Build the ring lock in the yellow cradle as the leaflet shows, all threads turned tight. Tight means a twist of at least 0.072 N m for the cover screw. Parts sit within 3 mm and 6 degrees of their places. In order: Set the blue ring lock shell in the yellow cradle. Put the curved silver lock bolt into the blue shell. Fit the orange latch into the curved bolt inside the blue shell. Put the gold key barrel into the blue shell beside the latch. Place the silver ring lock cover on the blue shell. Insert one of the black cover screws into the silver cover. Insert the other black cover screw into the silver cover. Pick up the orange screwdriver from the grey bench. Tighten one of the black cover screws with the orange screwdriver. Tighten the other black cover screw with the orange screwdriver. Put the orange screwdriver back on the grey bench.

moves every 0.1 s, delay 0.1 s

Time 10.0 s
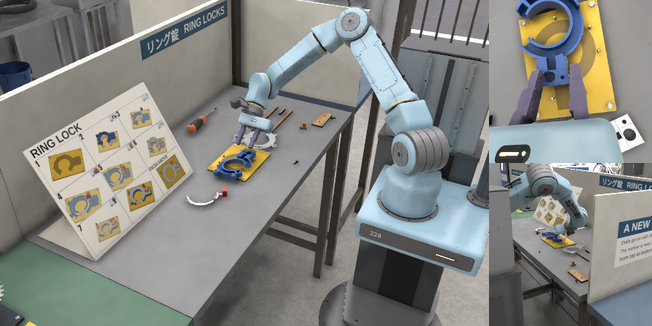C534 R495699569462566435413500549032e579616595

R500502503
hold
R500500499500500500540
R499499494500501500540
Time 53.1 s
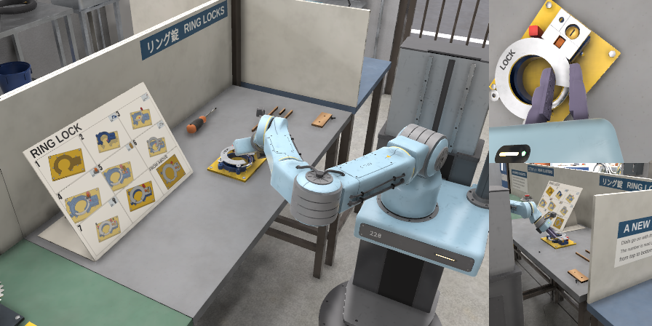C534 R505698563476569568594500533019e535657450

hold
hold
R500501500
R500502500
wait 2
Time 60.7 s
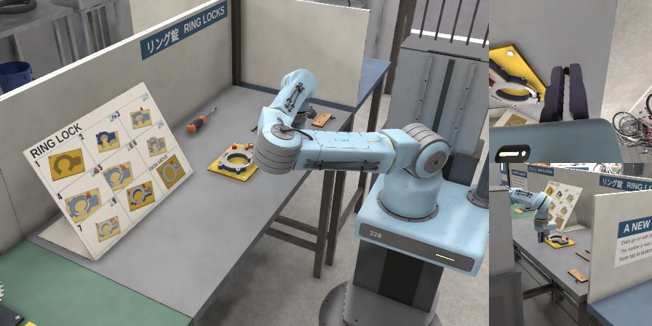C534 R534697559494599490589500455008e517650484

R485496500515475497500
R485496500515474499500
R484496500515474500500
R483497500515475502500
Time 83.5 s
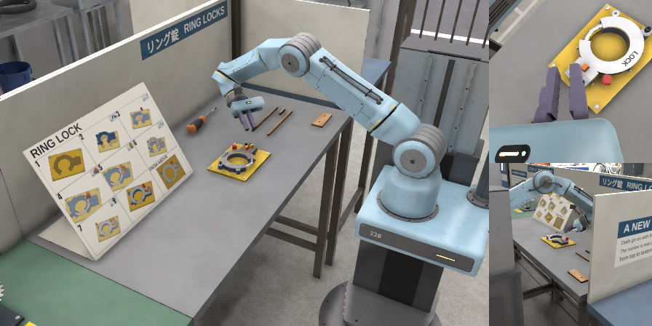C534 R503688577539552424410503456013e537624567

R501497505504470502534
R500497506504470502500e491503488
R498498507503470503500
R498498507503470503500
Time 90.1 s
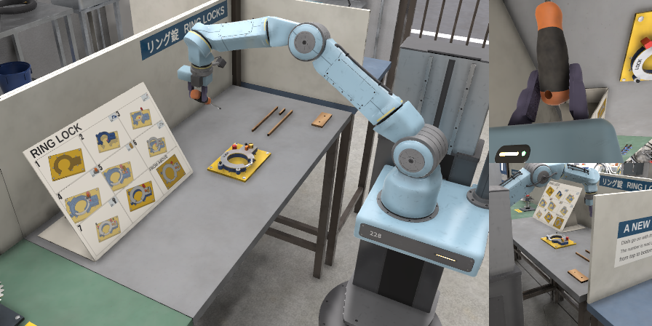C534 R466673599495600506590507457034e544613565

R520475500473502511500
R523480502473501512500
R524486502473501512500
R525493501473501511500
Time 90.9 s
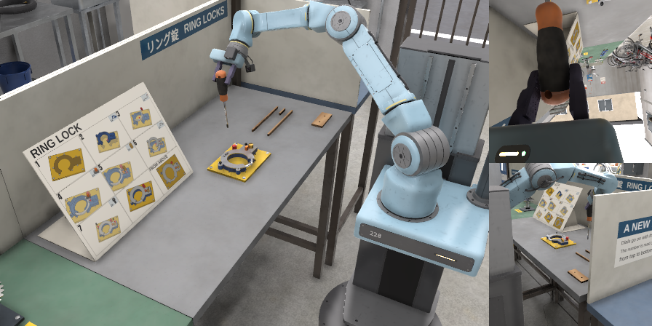C534 R485661597465570438588501452034e572611588

R506510491496500502500
R502509494
R501508499
R501508501
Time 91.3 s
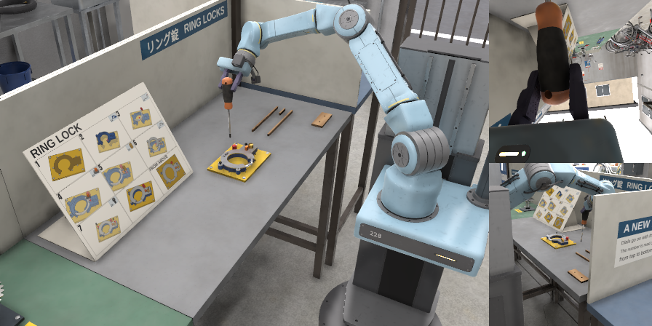C534 R488665594462563432588500452034e577611591

R500506501
hold
hold
hold
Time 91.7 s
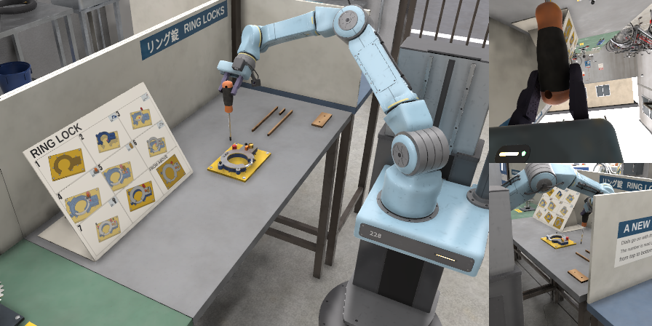C534 R488668594462563432588500452034e577612592

R500501500
R500503500
hold
hold
R500503500500500500506
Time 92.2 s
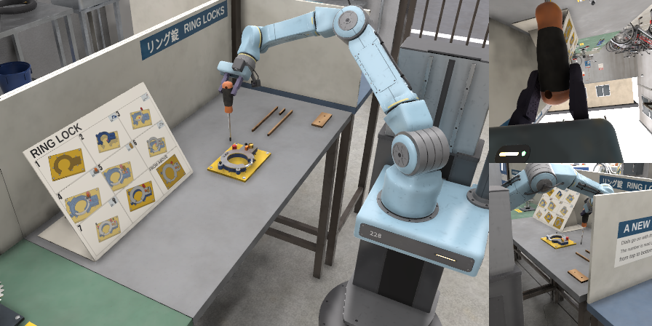C534 R488668594462563432588500452034e577613592

R500504500
R500504500503500498500
R500505500507500495500
R500506500512500493500
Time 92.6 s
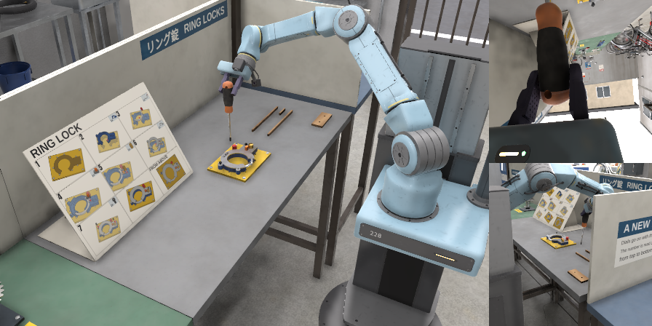C534 R488668594463565433587500451034e577612592

R500507500516500491500
R500507500518500490500
R500508500519500490500
R500508501519500490500
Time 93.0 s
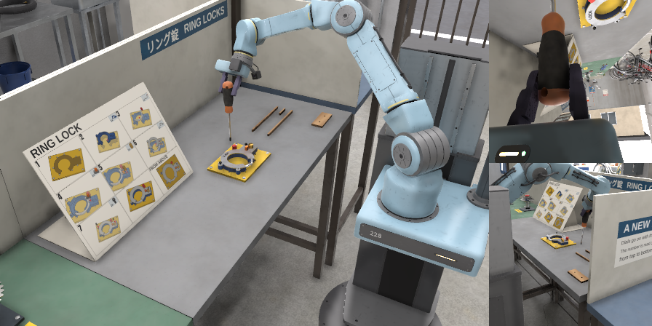C534 R489669594472582450587500451035e573606584

R500508501519500489500
R500508501519499489500
R500508501519499489500
R500508501518500490500
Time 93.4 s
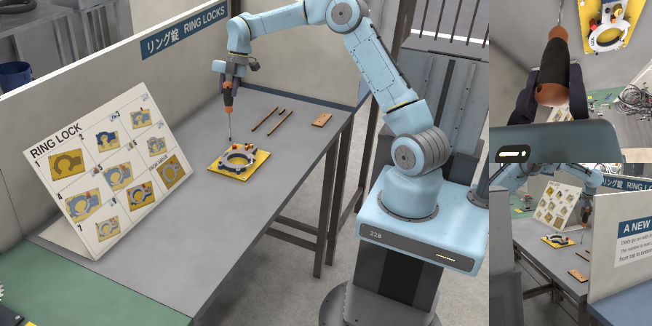C534 R489670595486596475588500452035e567599574

R499508500516500491500
R500510501514500493500
R499513501511500495500
R499517501506500497500
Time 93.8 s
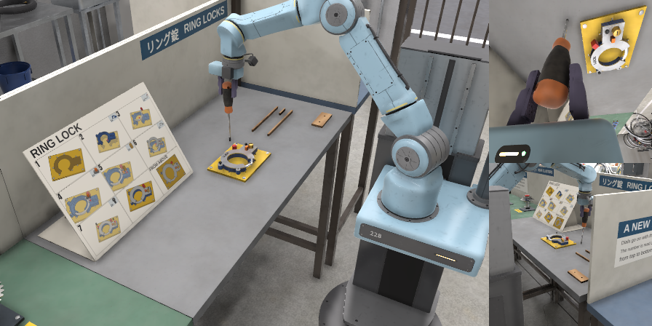C534 R489670595497600496587500451035e562596565

R498521500
R499520500
R499516500501500500490
hold
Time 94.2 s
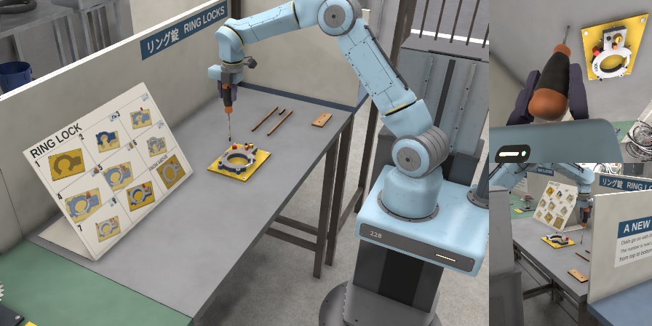C534 R489673595499600499587500451035e560597564

hold
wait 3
R499508500
R499505500500500499505
hold
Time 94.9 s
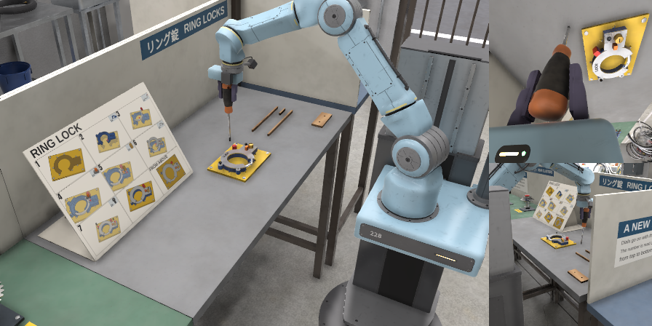C534 R489673595499600499587500451035e560596563

R499505500499500500500e501502505
R499505500496500503500e505503510
R498506499492500505500
R498507498490500506500
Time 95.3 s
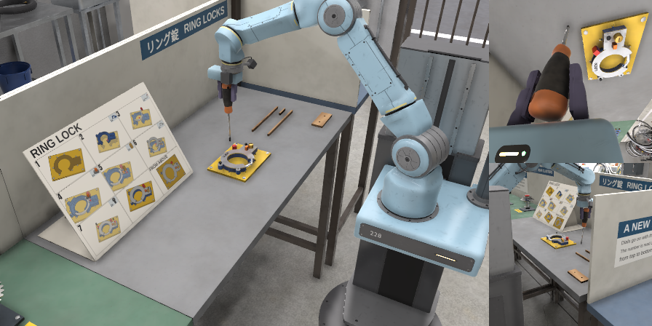C534 R489673595499600497587500451035e561597565

R498507498490500506500
R498507499494500504500
R498507499497500502490
hold
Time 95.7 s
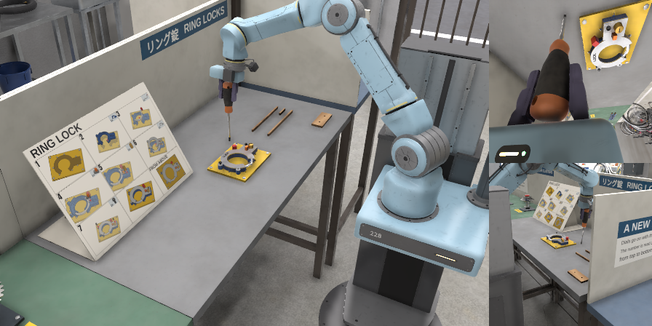C534 R489673595492599485587500451034e564598570

hold
hold
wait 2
R501506499
R504505498
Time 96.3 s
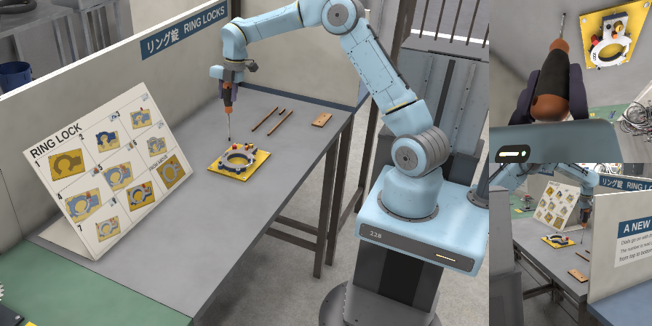C534 R489673595492598484587500451034e564599570

R505505497
R504505497
hold
hold
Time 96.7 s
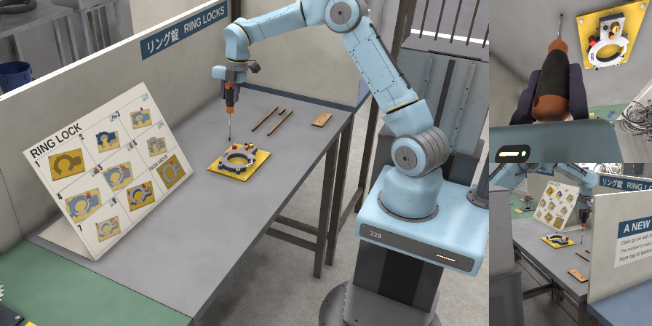C534 R490674594491598484587500451033e566597569

R500504499
hold
R500504499500500499507
hold
hold
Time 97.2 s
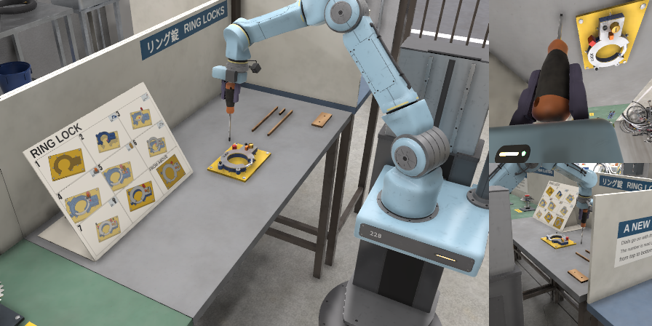C534 R491674594491598485587501451033e566597569

R499505499503500498500
R499505498507500496500
R498505496509499494500
R499505496509500494500
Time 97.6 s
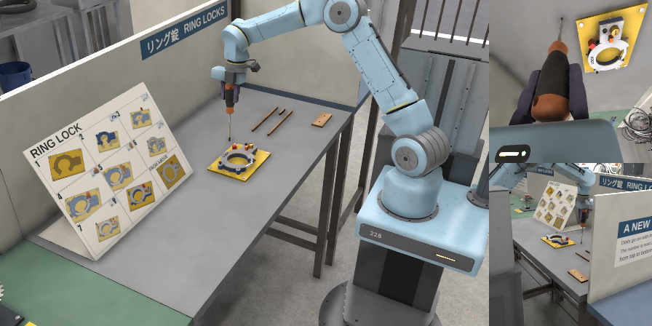C534 R491674593494599491587500451033e565596567

R499505497509500495500
R500505498507500496500
hold
R500504500501500499490
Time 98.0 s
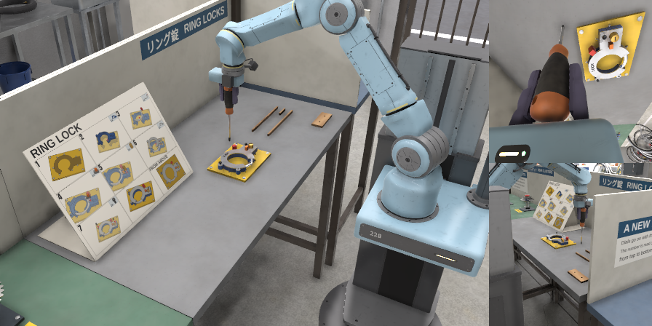C534 R490674592500600502587500451033e561595562

hold
hold
hold
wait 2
R500497500
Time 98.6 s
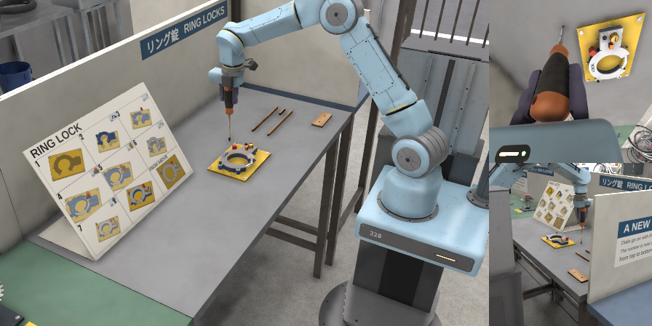C534 R490674592500600502587501451032e561595561

R500489498500499499500
R499478491501495499500
R497472482501490500500
R493473467500480500500
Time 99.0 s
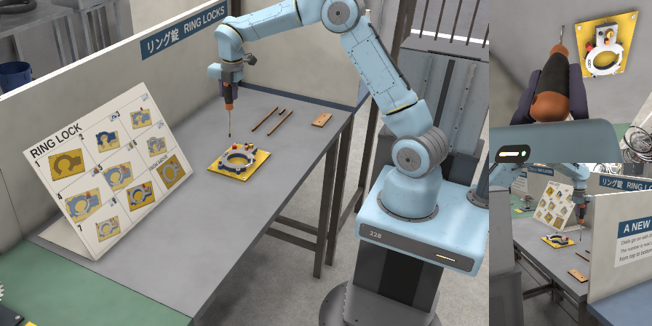C534 R490668589501600503590500456032e562593560

R491478455499471500500
R489486449499468500500
R489493451499470500500
R490499457500476500500e497497491
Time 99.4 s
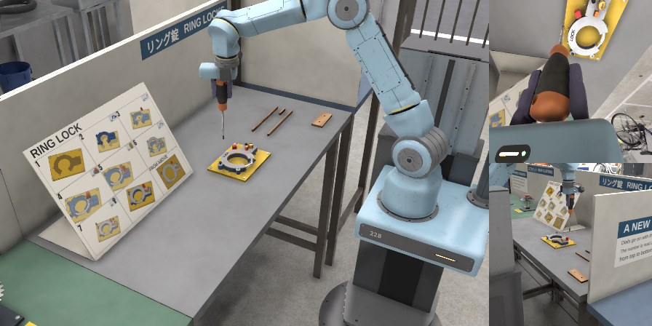C534 R486660573500600502600500491032e563589552

R492502465500483500500
R495503477499491500500
R497503486500496500500
R499502493
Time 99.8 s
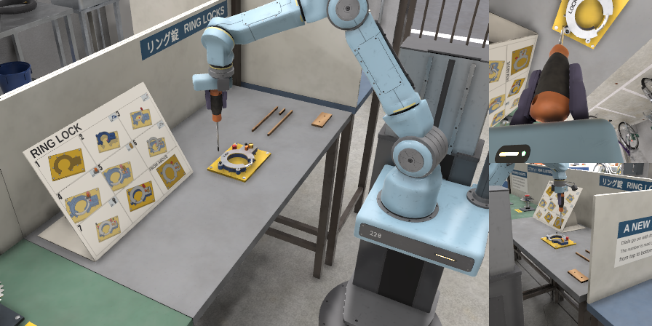C534 R483660558500600502598499518032e562588549

R499501496
hold
R500501499
hold
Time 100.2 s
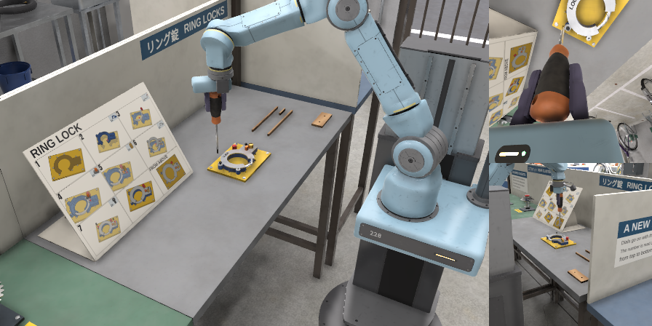C534 R482661555500600502598499519032e561588548

R500500500
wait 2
R501501500499494500500
R501502499499487500500
R502504499500480501500
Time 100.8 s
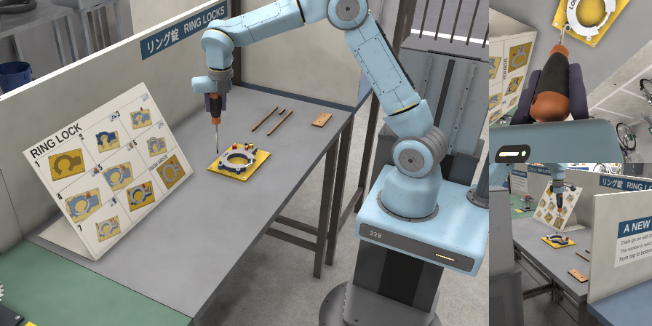C534 R482661555500600502598500520032e561588548

R502505498500475501500
R502504498500476500500
R501504498500480500500
R501503498499485500500
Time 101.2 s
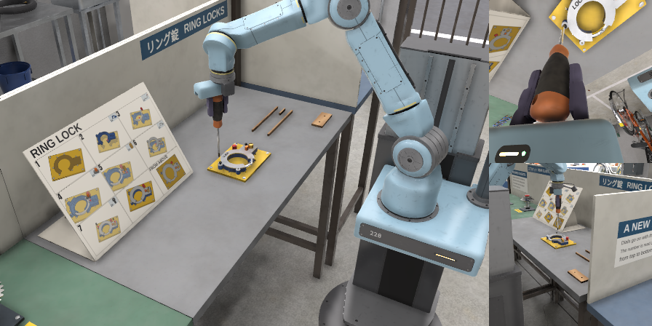C534 R483663555499600501585500553032e562588550

R501502500499490500500
R500501500500495500500
hold
R500500499500499500500
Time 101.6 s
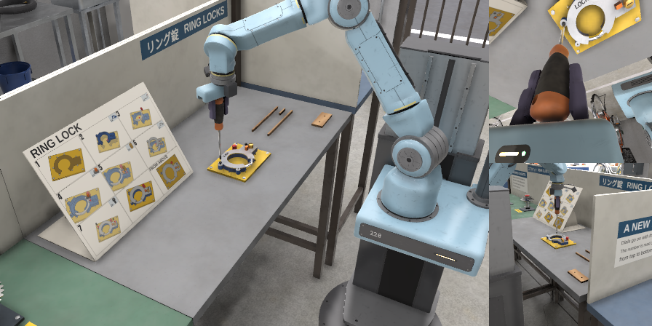C534 R483664554499600500575500566032e562589552

hold
hold
R500501501
R500502501
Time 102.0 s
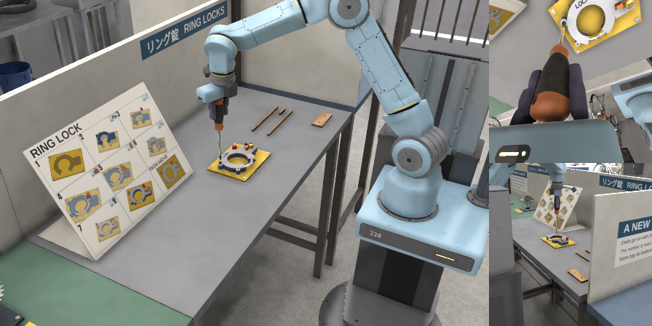C534 R483664554499600500574500567032e562589552

R500504501
R500506500
R500507500
R500506500
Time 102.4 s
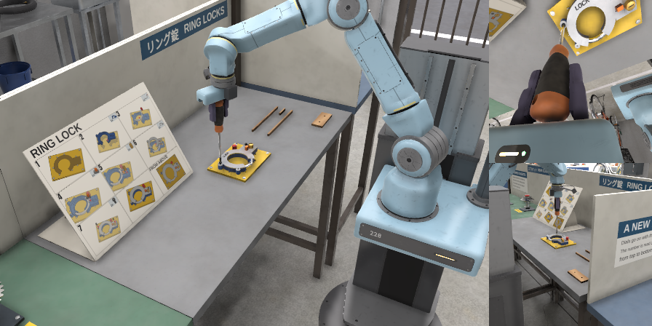C534 R483666554499600500574500567032e562589552

R500503500
hold
hold
R500503499500506500500
R501504497500512500500
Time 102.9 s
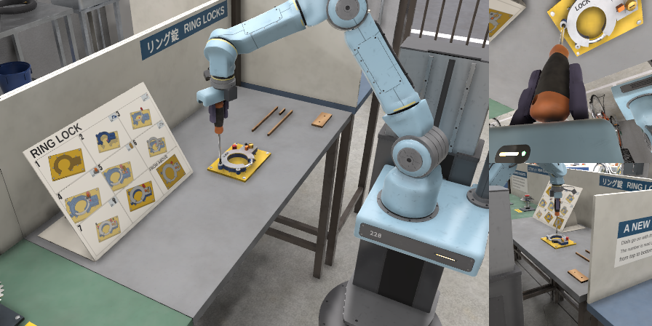C534 R483667554499600500574501567032e562589552

R502504496500522500500e500499496
R502504495500531500500e500498494
R501504495499541500500
R501504493499548499500
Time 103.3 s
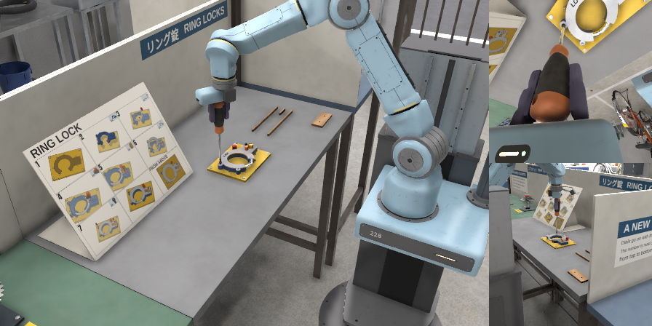C534 R484667553499600501591501541032e562588550

R500504492500552499500
R499504492500554500500
R497504493499555500500
R496504494499554499500
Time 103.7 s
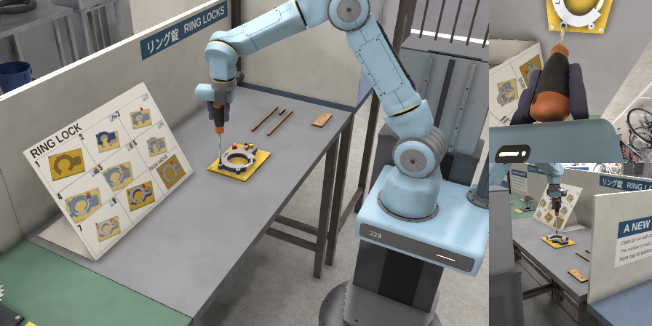C534 R485667550500600502594500467032e561586543

R494504494499555499500e492502490
R494504495500555499500e492503491
R493504496499555500500
R493505498499555500500
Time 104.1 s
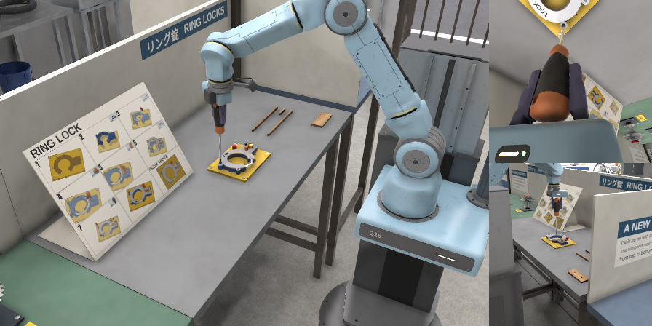C534 R483667548501600501551500414032e558587538

R492505499499554499500
R492505501499553499500
R494505501499546499500
R496505502499535500500
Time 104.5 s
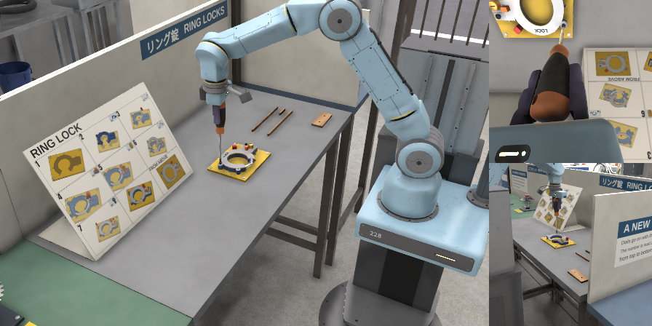C534 R479666547501600500464500407032e554588533

R498505501499521500500
R499505500
hold
hold
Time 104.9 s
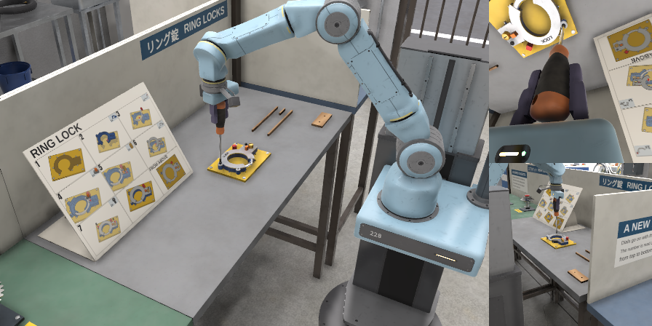C534 R478666548500600499435500424032e553588531

R500499500499498500500
R500494499499495500500
R501492499499486500500
R502494499500476500500
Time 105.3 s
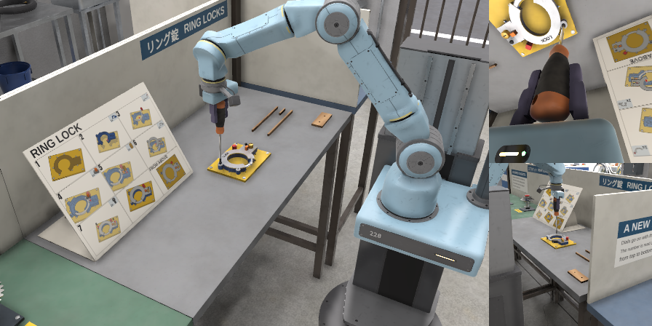C534 R478666548501600499437500422032e553588531

R504498499501462500500e506497510
R507500498501449501500
R508500500500445501500
R508500501500445500500
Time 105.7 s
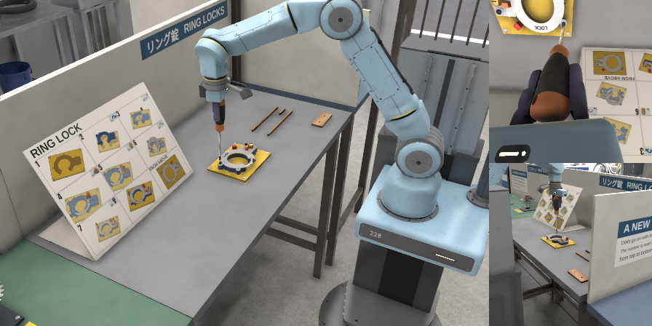C534 R480664547501600500487500401032e556587534

R507500503500446500500
R507500504500446501500
R506500505500446501500
R504500506501446501500e507501515
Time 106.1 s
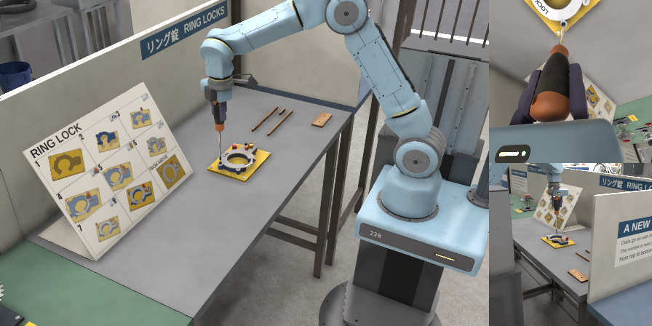C534 R483664548502600500556499417032e559586539

R503500507501446501500
R502500507500447500500
R500500507500448500500
R498501507500448501500
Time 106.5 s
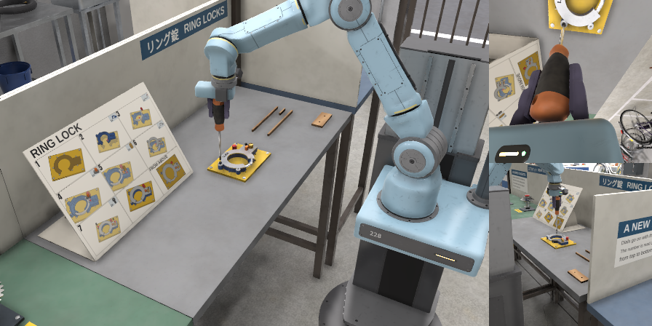C534 R485665551500600501600500493032e562586545

R497500506500450501500
R497500505500456500500
R497500504500464500500e499506514
R498500503500474500500
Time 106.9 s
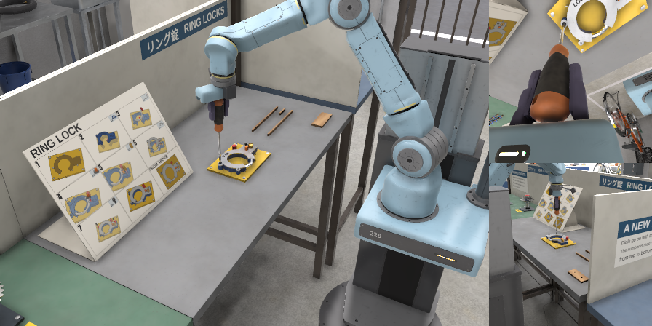C534 R484665554499600501579500561032e562588551

R498500502500485500500
R499500500500494500500
hold
hold
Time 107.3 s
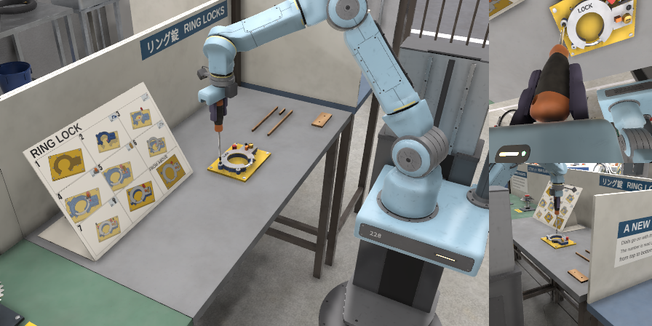C534 R483665554499600500560500580032e562590554

R500500500500500500500
hold
R500502500
R500503500
R500504500
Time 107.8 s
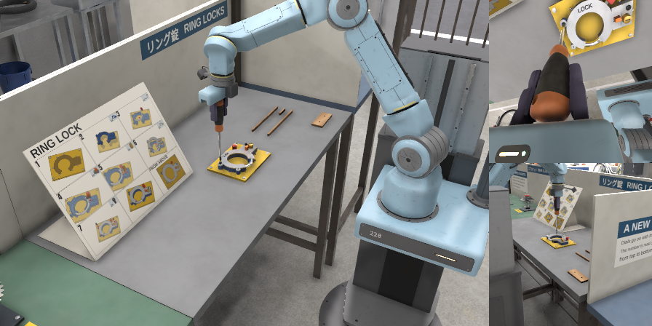C534 R483665554499600500560500580032e562590554

R500505500
R500505500
R500504500
hold
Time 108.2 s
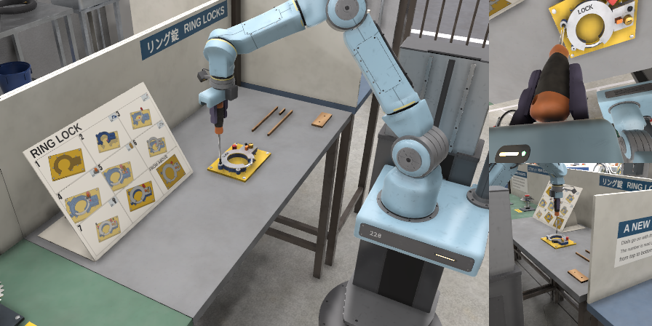C534 R483667554499600500560500580032e562590554

hold
R501504499500506500500
R501504498500513500500
R502504497500523500500
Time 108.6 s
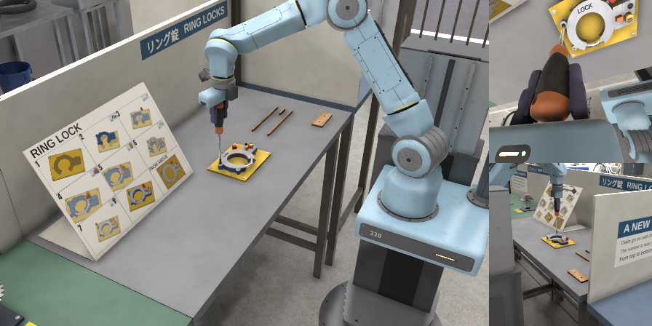C534 R483667554498600501565501576032e562590554

R502504496500533499500
R502504494500543499500
R502504493499551500500
R501504493499554500500
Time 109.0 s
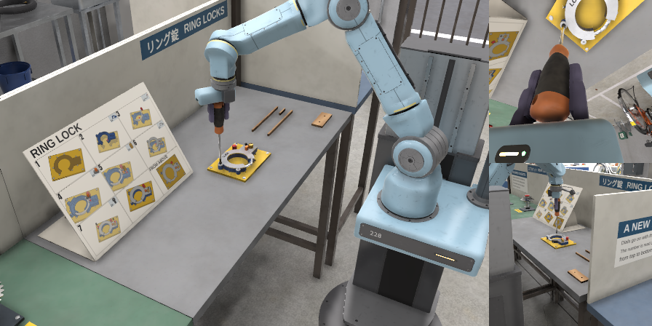C534 R484667553500600501595500532032e561588549

R500504492500553499500e496498488
R498504492500554499500
R497504493499554500500
R496504494499554500500
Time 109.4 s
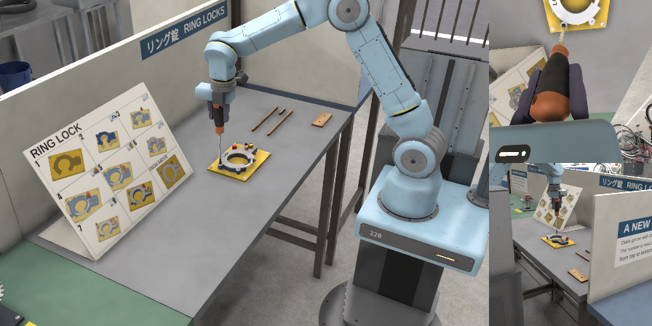C534 R484667550500600501589500454032e560586543

R494504494500555499500
R493504495500556499500
R492504497499557499500
R492504499499556500500e491504492
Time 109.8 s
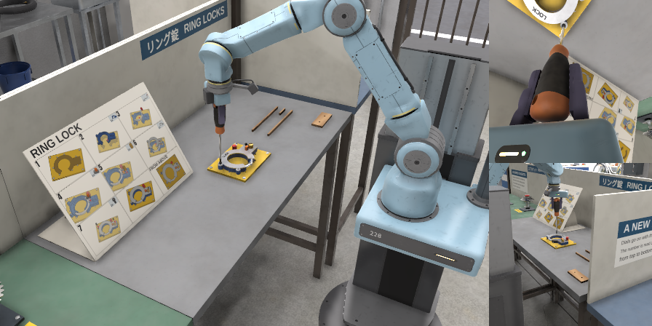C534 R482667548501600501537500407032e557586536

R492504500499557499500e491505493
R492504502499557499500
R493504503499558499500
R493504504500559499500
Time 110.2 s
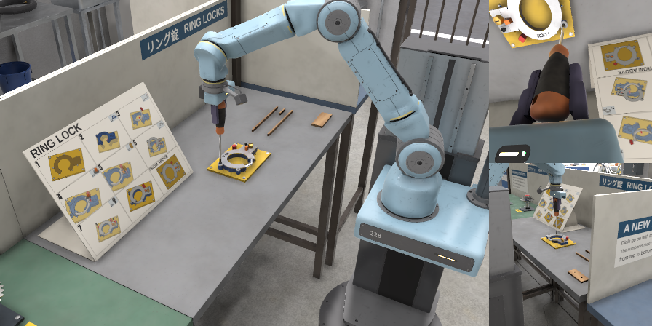C534 R479667548501600499446499416032e554588532

R495504506500559499500
R496504507499559500500
R498504508499560500500
R499504507500560499500e495503491
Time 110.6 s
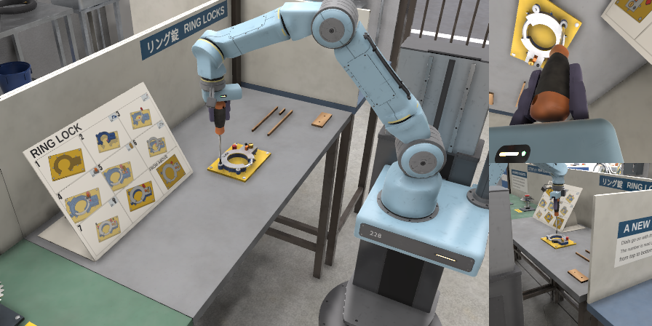C534 R477666551500600498401499488032e551589527

R500504507500560499500
R502504507499560500500
R504504506499559500500
R505504504500559499500
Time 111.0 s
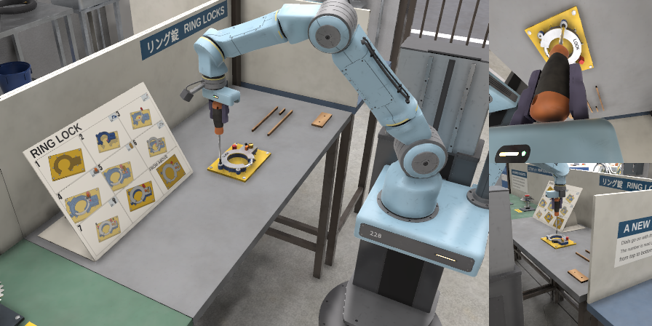C534 R478666554499600498427501569032e549590523

R506504503500560499500
R506504502500560499500
R507504500500559500500e498502482
R507504498500556500500e498502482
